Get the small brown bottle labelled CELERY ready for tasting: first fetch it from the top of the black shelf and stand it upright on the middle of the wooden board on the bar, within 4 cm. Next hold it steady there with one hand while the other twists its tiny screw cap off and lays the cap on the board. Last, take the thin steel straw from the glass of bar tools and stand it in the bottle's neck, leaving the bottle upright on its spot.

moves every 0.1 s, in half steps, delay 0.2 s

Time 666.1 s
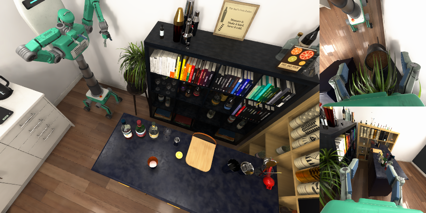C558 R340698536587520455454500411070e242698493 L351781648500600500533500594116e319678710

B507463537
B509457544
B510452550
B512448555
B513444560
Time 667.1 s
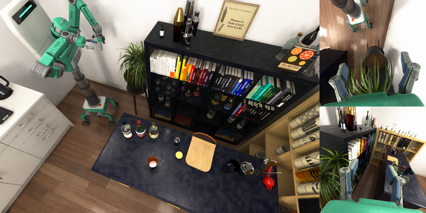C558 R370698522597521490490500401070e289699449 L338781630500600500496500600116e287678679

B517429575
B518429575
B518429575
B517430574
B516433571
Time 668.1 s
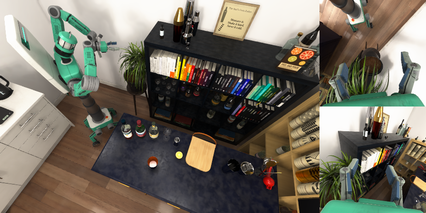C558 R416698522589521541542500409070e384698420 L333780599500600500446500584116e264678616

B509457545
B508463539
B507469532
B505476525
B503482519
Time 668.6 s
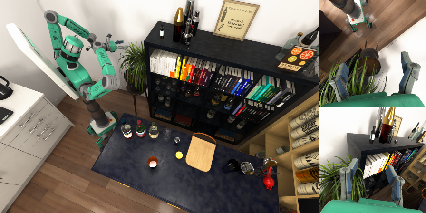C558 R430698528580521556557500418070e418698423 L335780590500600500432500573116e264679593

B502489512
hold
hold
hold
hold
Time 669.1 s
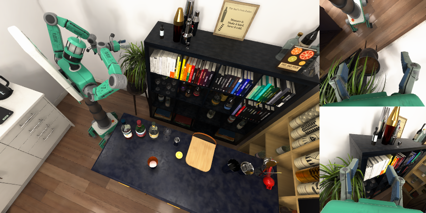C558 R434698530578521560561500421070e429697425 L336780587500600500429500570116e264679585

hold
hold
hold
hold
hold
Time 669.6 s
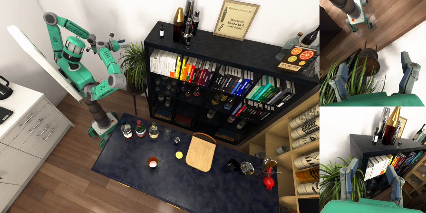C558 R433698531578521560561500421070e429698424 L335781588500600500429500570116e265678585

hold
R511496508500498500505
R532496517500496500500
R560496530500494500500
R581496542500492500500
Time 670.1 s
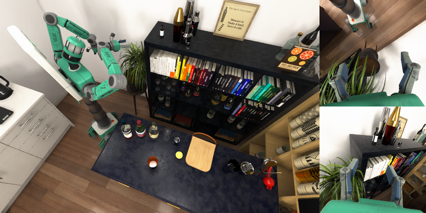C558 R436698532577521560562500421070e430699424 L336780587500600500429500570116e265678585

R590496546499490502500
R594494546500488500500
R593492545500488500500
R592494547500488500500
R588496549501490498500
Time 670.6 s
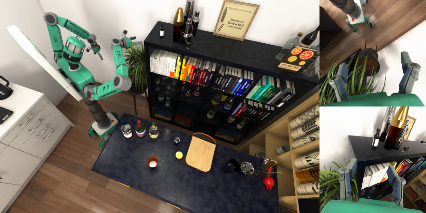C558 R459697543572522566568500427075e436705427 L336781588500600500429500570116e265678585

R584498551502492497500
R576500555506492495500
R568504560507494493500
R563508561509498491500
R555508561510498490500
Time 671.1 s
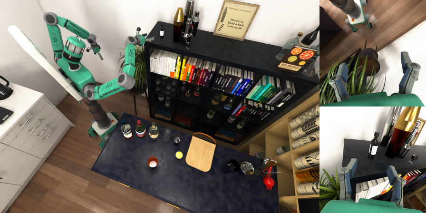C558 R480698556567521572573500432075e441710436 L336780587500600500429500570116e265678585

R546508556509498491500
R535506544507500493500
R520502531506500495500
R509500518505500496500
hold
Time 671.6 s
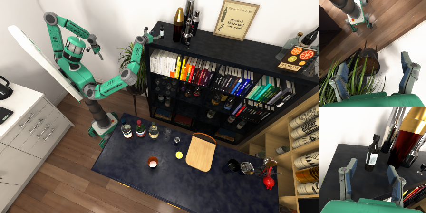C558 R496702572567511574574500433075e444714449 L336781588500600500429500570116e265678585

R497496500
hold
hold
hold
R501498508
R509498516
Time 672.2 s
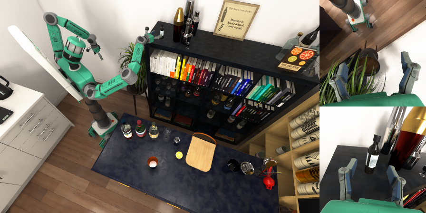C558 R497702573567509574574500433075e444715452 L336780587500600500429500570116e265678585

R519500525
R524500532
R528500537
R526498536501500498500
R523500533
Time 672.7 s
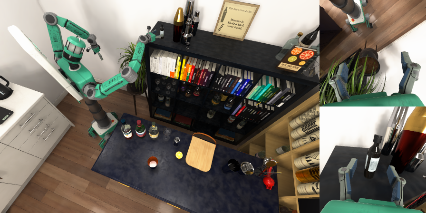C558 R502702578567509574574500433075e443715458 L336780587500600500429500570116e265678585

R518498527
R512498518
R506496509
R500496503
hold
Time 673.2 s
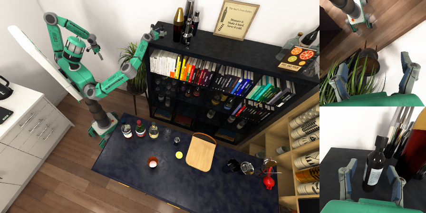C558 R509703587567509574574500433075e441717469 L336781588500600500429500570116e265678585

hold
R496498499500500500460
R496498499500500500460
R496496499500500500460
hold
R494496498500500500460
R494498498500500500460
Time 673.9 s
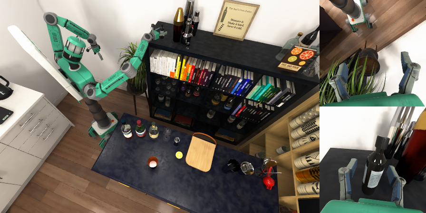C558 R509703587567509574574500433073e441717470 L336780588500600500429500570116e265678585

R497498498500500500465
hold
hold
hold
hold
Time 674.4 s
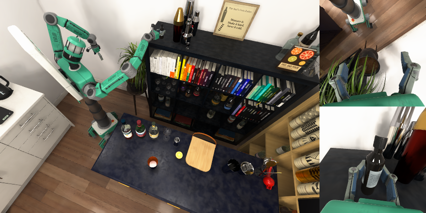C558 R509703587567509574574500433029e441717470 L336780587500600500429500570116e265678585

hold
hold
hold
R495498497
hold
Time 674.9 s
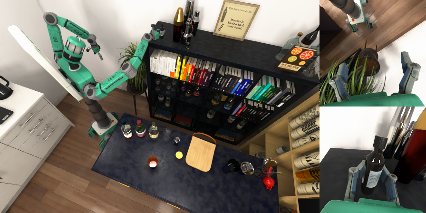C558 R509703587567509574574500433029e441717470 L336780587500600500429500570116e265678585

hold
R497490498
R497478498
R495456497
R491442496
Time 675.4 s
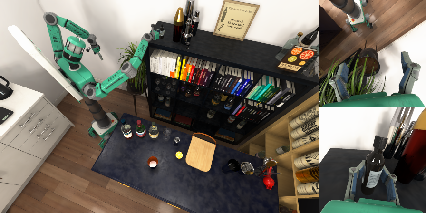C558 R509703587567509574574500433029e441717470 L336781588500600500429500570116e265678585

R484438489
R475448480
R457466457e506486453
R438482435500498500500
R430490422500496500500
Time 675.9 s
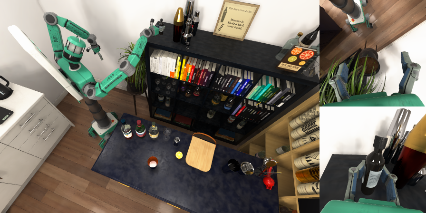C558 R508692586567509574574500433029e438712471 L336781588500600500429500570116e265678585

R427494420
R427496422497496500500
R427496427497494500500
R424496430499494502500
R422496431498494503500
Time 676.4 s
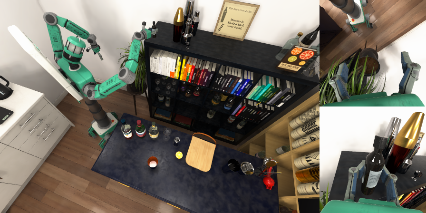C558 R491688566565509575576500435029e441709446 L336780587500600500429500570116e265678585

R416494432496492502500
R412494434496490502500
R409496434496488502500
R408496436496488502500
R404498438496486502500
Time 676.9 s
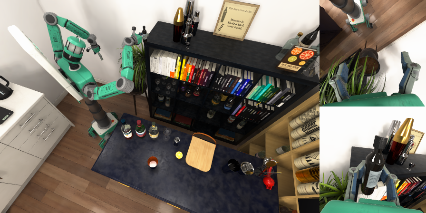C558 R470688548560511579580499440029e440711425 L336780587500600500429500570116e265678585

R403498440496486502500
R404496438496486502500e492522453
R404496438495486504500e499528463
R409498441495486504500e502528470
R421498449496486502500e498520474
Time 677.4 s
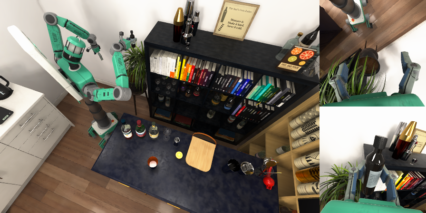C558 R447688530550514585586499450029e437715409 L336780587500600500429500570116e265678585

R440498463497490500500e501518484
R462496478497494500500e505512496
R480498493e505508503 L497498500
hold
hold
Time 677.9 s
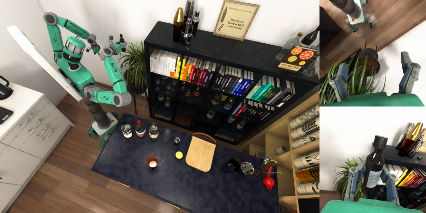C558 R429688518541517589591499458029e437720403 L336780587500600500429500570116e265678585

hold
R494496498
hold
hold
R494494501
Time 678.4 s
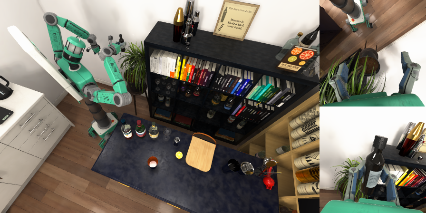C558 R429688518541518590591499459029e437721404 L336780587500600500429500570116e265679585

hold
R493496500
hold
hold
B497499502
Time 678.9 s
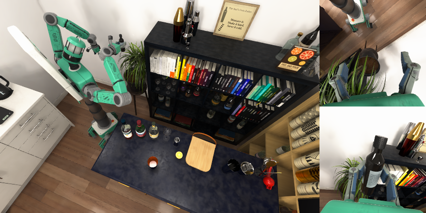C558 R429688518541518589591499458029e437721404 L336780587500600500429500570116e265679585

B490495508
B479490517
B468485526
B459481533
B451477539
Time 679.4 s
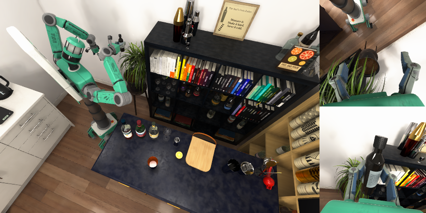C558 R427689519539518590592499461029e437721402 L332781585500600499427500568116e261679579

R503496487502500501500 B445474544
B441472548
B441471548
B441472548
B444474546
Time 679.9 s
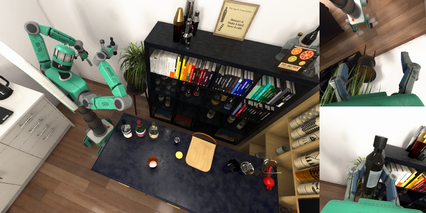C558 R412688506525518595597499475029e441721394 L309781558500600500418500557116e240679543

R500498500 B449477541
B456479536
B465484529
B475489520
B486494511
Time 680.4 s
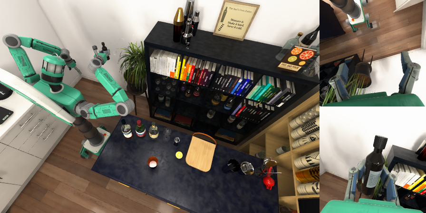C558 R400688491509517598600500491029e445721386 L289780526500600500410500543116e224679501

B494498504
B492499501
B483499500
B472498501
B462497502
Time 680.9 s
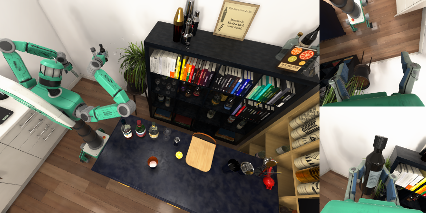C558 R397689488505518598600500495029e446720384 L285781518500600500408500539116e219679489

B454495503
B447494503
B440495503
B435495504
B433495504
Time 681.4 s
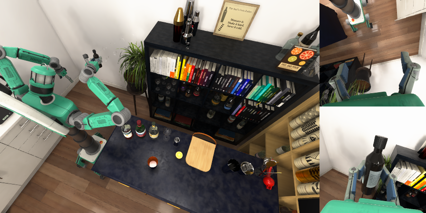C558 R389688468505517598600500495029e440721364 L277780497500600500408500538116e213679468

B430494504
B431495504
B432495504
B435495503
B439494503
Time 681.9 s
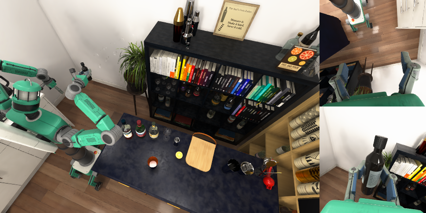C558 R377688434503517598600500497029e430721332 L265780462500600500407500537116e201679433

B445495503
B452496503
B461497502
B469497502
B480498501
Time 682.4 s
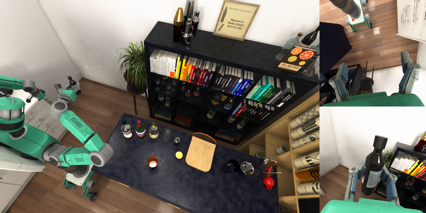C558 R368688407502517598600500498029e421721304 L256780434500600500407500536116e191679402

R496498505 B490499501
B495499500
B492495500
B485489501
B477483502
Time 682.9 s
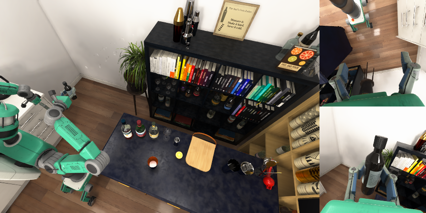C558 R365688396502517598600500498029e418720295 L252780422500600500406500535116e188679392

B469479502
B461474502
B455470503
B451466504
B447465504
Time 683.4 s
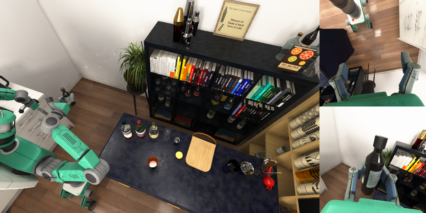C558 R367688382501518598600499499029e422721279 L254781407500600500406500535116e192678375

B444463503
B443462503
B442461504
B443462504
B444462503
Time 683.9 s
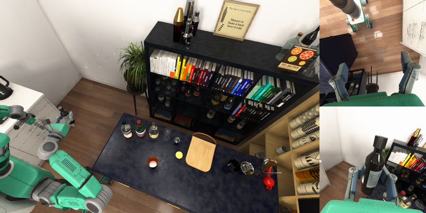C558 R375688349500518598600500500029e431721248 L262781373500600500406500534116e199679341

B447464503
B451467503
B457471503
B462474502
B468479502
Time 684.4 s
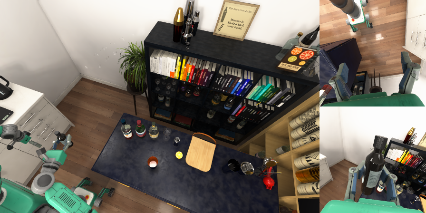C558 R384688315498517598600500502029e440721216 L270780338500600500405500532116e207679306

B475484502
B484489501
B492494500
B498496500
B501493500
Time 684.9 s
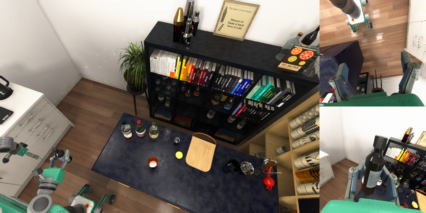C558 R388688299498517598600500502029e445720200 L274780320500600500405500532116e211679287

B501485500
B501476500
B501467501
B502459501
B502453500
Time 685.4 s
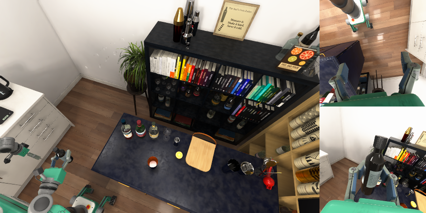C558 R390688298498518598600499502029e451721197 L277781319501600499405501532116e217679285

B502448500
B502444500
B502440500
B502436500
B502433501
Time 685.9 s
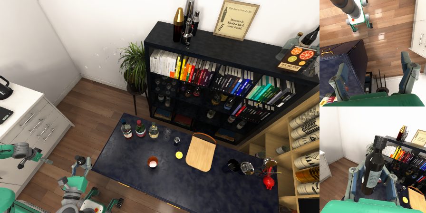C558 R415688290498518598600500502029e476722189 L301781312500600500405500532116e243678278

B503430501
B503427500
B503426500
B503427500
B503429501
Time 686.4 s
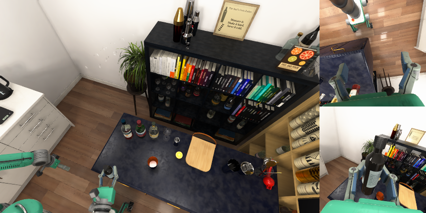C558 R452688280498518598600499503029e511721180 L338781301500600500405500532116e277679267

B502432501
B502435500
B502439500
B502443500
B502448500
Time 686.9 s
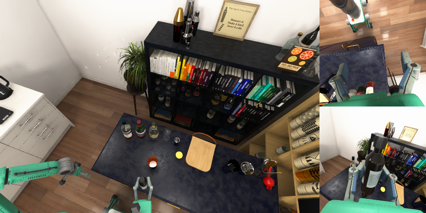C558 R490688268497517598600500503029e547721170 L376780290499600500405499531116e313679257

B502455500
B502461500
B501468500
B501476500
B500484501
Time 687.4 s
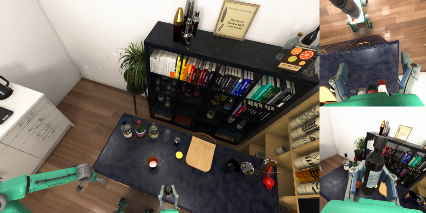C558 R513688262497517598600500503029e572720163 L399780283499600500405499531116e337679249

B500492500
B501495500
B503490500
B506479500
B509467500
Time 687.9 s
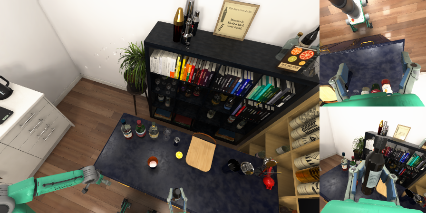C558 R522688259497517598600500503029e579719161 L408780280500600500405500531116e344679247

B512456501
B514448501
B515442501
B516439501
B518437501
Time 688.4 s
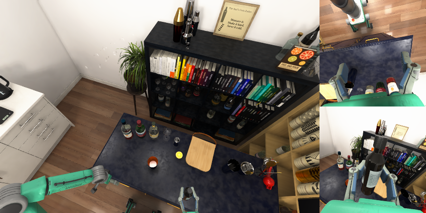C558 R538688259497518598600499503029e600722158 L425781280501600500405501531116e366678246

B518437500
B518438500
B517440501
B515444501
B513450500
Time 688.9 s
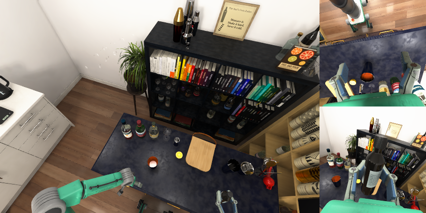C558 R576688257497518598600500503029e634721158 L462780278500600500405500531116e400679244

B511458500
B509467500
B506478500
B503489500
hold
